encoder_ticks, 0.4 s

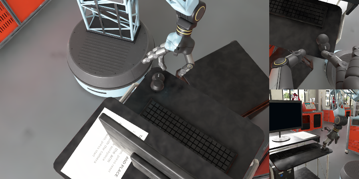R joints -43 51 38 125 89 -55 68, 317 478 741, 46 -5 -89, -11 -99 0, 52, tips 0 -41 175, 30 122 159, 0 34 177, -30 122 159. Torso joints 449. Camera 856 531 1760, -36 -16 -92, -31 95 -5
1563,2629,2484,3473,3064,1420,2824,52,0,-41,175,30,122,159,0,34,177,-30,122,159,449

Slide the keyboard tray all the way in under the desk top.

1454,2716,2482,3324,3172,1324,2886,66,0,-46,176,30,125,157,0,44,178,-30,125,156,449
